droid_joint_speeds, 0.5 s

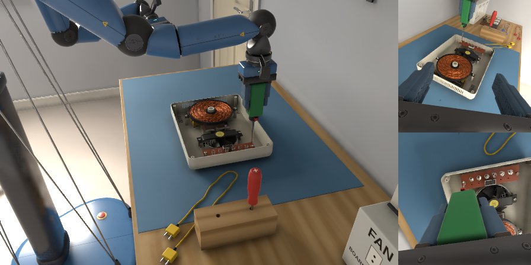R joints 3 41 55 0 -97 -93, 666 -246 201, -1 0 -100, -100 0 1, 46. L joints 26 2 99 71 -97 98, 486 179 256, 34 -87 -35, -93 -36 0, 94. Torso joints 832. Base. Camera 322 -1040 690, 18 80 -57, 97 -24 -3

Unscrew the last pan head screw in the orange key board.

[0.01, 0.02, -0.18, 0.01, 0.16, -0.01, 0.61, -0.01, 0.01, -0.02, -0.01, 0.01, 0.00, 0.00, 0.000, 0.000, 0.000, 0.000]
